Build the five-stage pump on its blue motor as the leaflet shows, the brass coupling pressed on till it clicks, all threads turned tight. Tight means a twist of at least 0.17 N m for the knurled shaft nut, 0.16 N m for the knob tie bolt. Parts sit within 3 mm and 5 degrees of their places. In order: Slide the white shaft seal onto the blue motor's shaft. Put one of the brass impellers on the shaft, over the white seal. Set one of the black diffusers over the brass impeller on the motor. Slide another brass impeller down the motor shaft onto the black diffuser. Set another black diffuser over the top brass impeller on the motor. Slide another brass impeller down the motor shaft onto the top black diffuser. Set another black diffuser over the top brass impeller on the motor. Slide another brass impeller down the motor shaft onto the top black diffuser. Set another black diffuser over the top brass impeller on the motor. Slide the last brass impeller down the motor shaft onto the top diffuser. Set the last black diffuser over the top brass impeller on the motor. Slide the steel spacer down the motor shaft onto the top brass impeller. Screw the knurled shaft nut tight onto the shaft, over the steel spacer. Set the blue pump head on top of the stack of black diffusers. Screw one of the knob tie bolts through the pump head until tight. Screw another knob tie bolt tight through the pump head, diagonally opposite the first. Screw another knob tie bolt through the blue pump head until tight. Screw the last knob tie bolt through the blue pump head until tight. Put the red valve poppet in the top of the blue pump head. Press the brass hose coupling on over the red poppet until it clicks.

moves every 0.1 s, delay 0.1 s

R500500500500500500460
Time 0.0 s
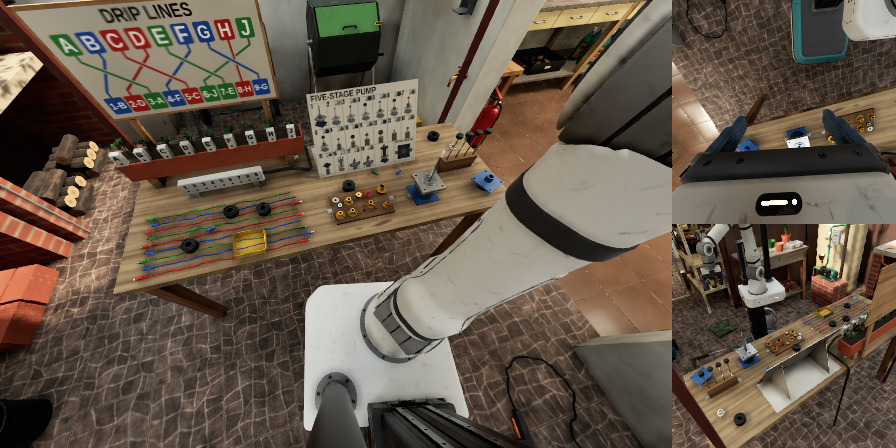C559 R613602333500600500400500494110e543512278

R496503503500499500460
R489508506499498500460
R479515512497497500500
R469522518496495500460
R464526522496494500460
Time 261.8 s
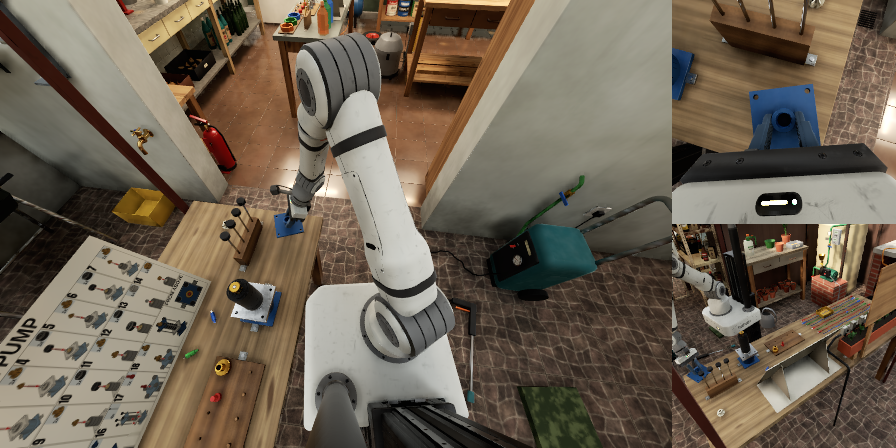C559 R453679362456589490479500598031e500541333

hold
hold
R499494495500497501500
R498488490500493501500
R496480483500489500500
R495475478500485500500
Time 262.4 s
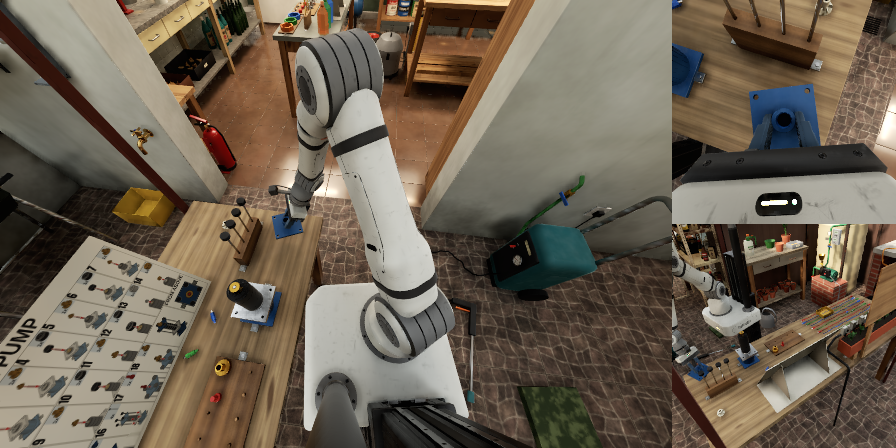C559 R452674358457589486469500595031e500538330

R495471475500483500500
R495470474500482500500
R494469474500482500500
R494469474500482500500
R494470474500482500500
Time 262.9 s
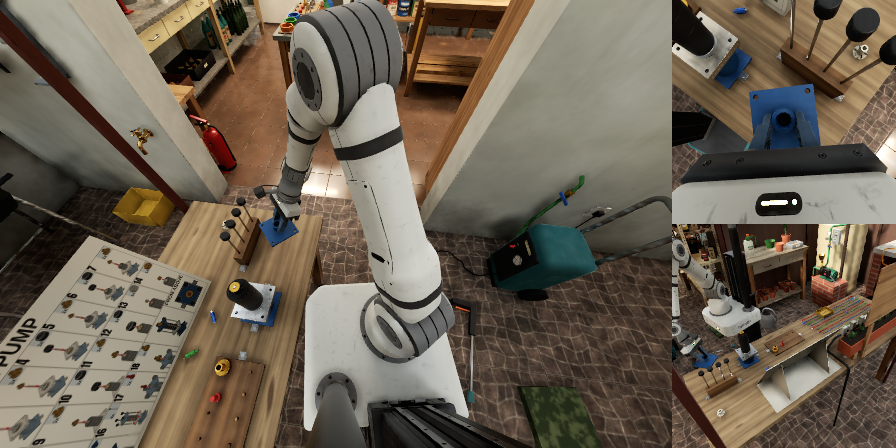C559 R449660345463589474443500582031e502530320

R494470473499482500500
R494469474499481500500
R495469475500481501500
R495469475500482501500
R494469474499482500500
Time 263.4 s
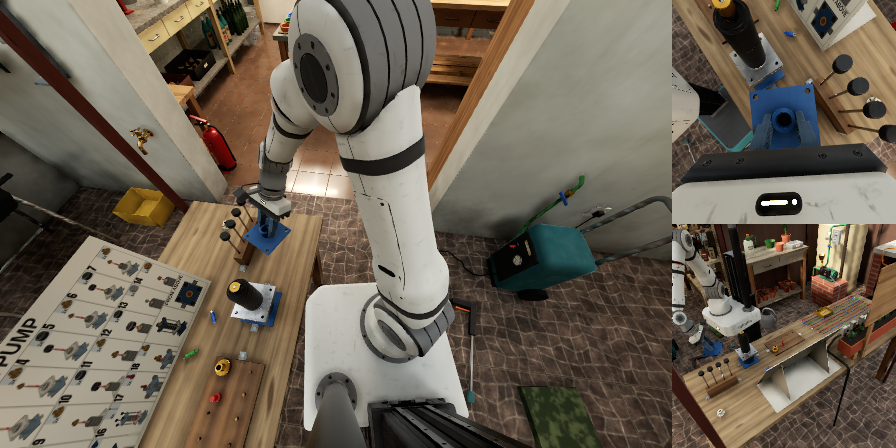C559 R446642330475589462416500554031e505522304

R494470475499482500500
R495471475500482500500
R495471476500483501500
R496473478500484501500
R497479484499488500500
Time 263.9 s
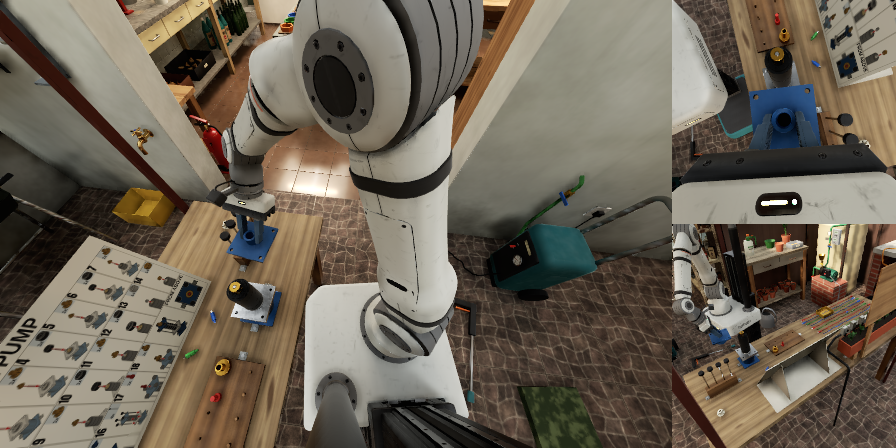C559 R443627316489589457403500524031e508518294

R498486490499493500500
R498493496500496500500
hold
R500499500
hold
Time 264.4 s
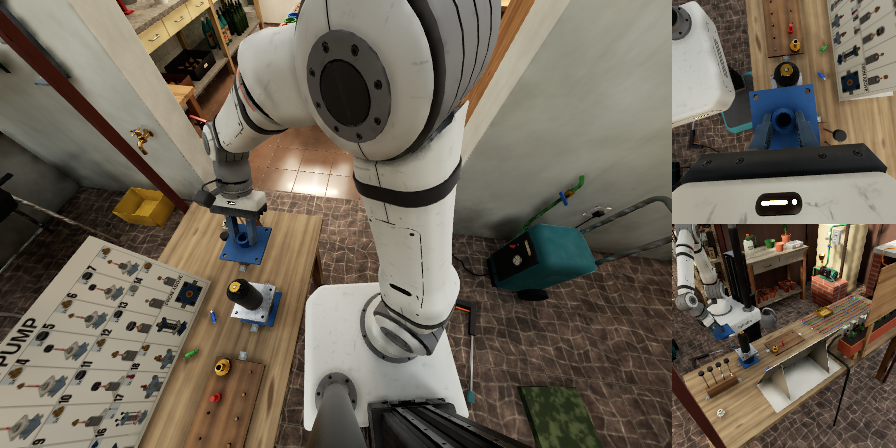C559 R443624314492589456401500517031e508517293

R500499499
R498499493499501500500
R496499485
R494499476
R492499471
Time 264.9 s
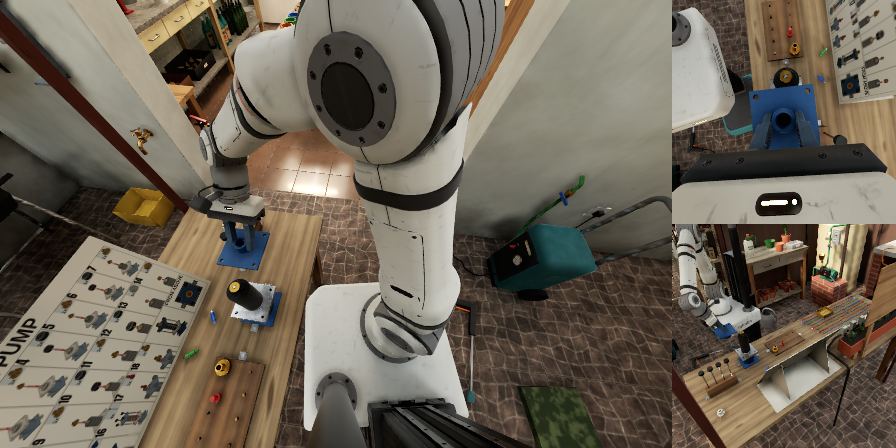C559 R441624307492589455402500518031e508517290

R491499469
R491500470
R492501471
R493503474500501501500
R496508485
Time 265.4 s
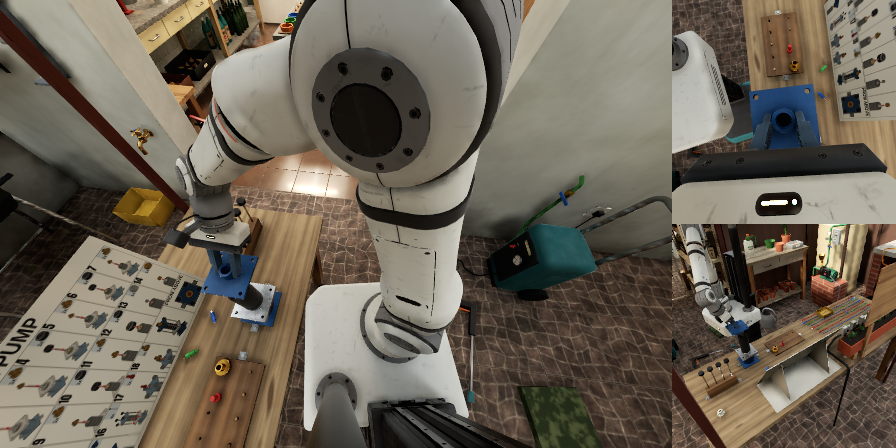C559 R436625291491589456402500518031e508516285

R499512495
R500513501
R500511501
R500508500
R500506500
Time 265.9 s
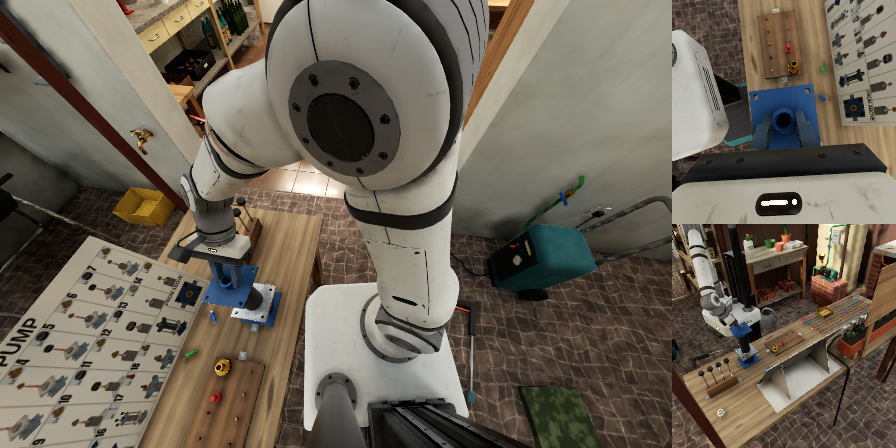C559 R436632290491589455402500519031e504517286

R500503500
hold
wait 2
R500500500500500500511
hold
hold
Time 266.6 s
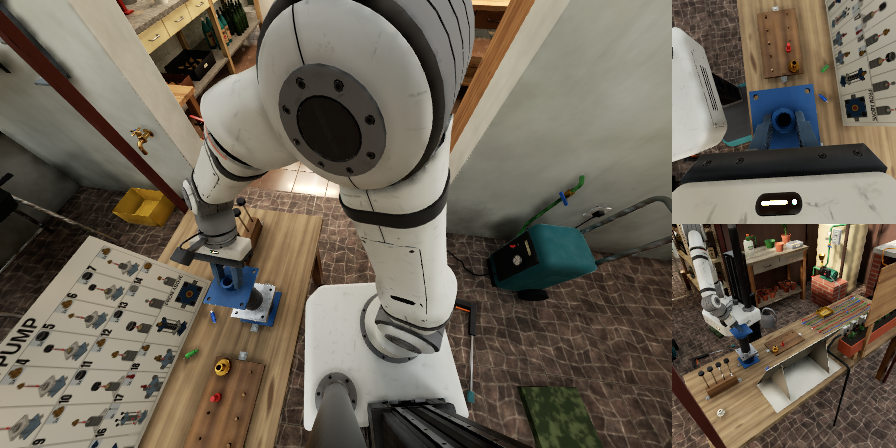C559 R436633290491589456402500519035e504518287

hold
R501500500
hold
R500495500
R500487500
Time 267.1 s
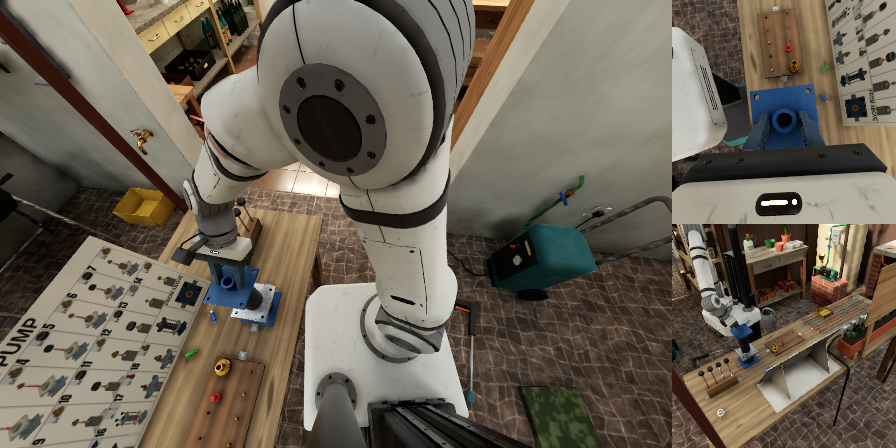C559 R436632290491589456402500519042e504517286

R501477504502497499500
R502470512504493499500
R499470523507489499500
R495476533509486499500
R489489539510485499500
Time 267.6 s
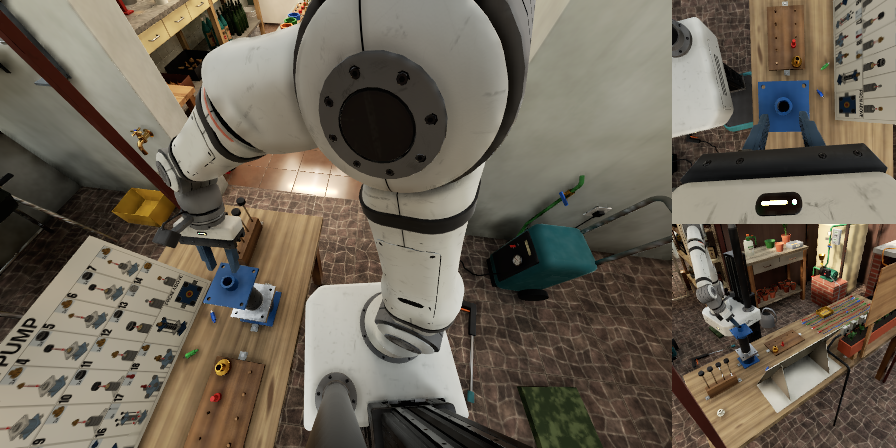C559 R435618299498593464400499503042e508516285

R483504540511484500500
R479515538511484501500
R478523535510484502500
R478528532510485502500
R478532529511485503500
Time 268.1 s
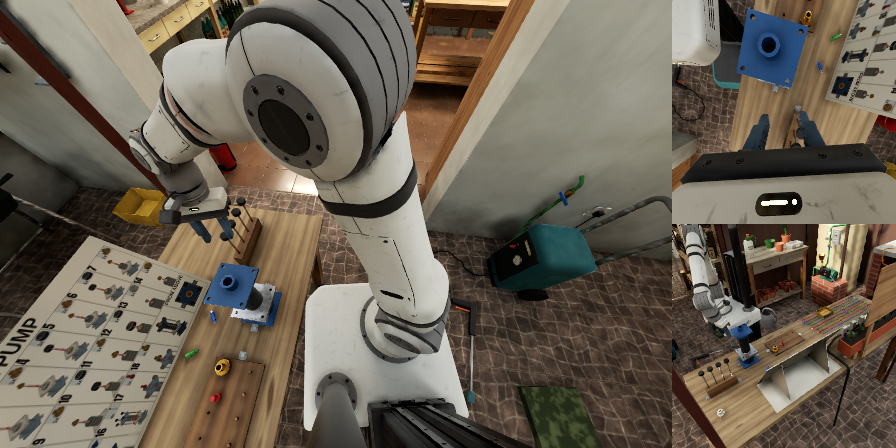C559 R424627319505598483403500474042e494522293

R479533526511485504500
R480532523510485504500
R483527519508487504500
R487520513506491503500
R493512506503495502500
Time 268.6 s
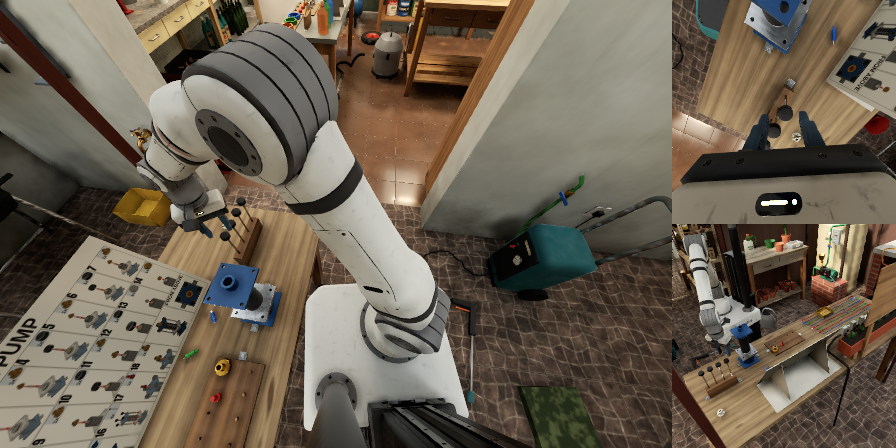C559 R415642330501600499413500451042e484530297

R497505502
hold
hold
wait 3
R500500499
hold
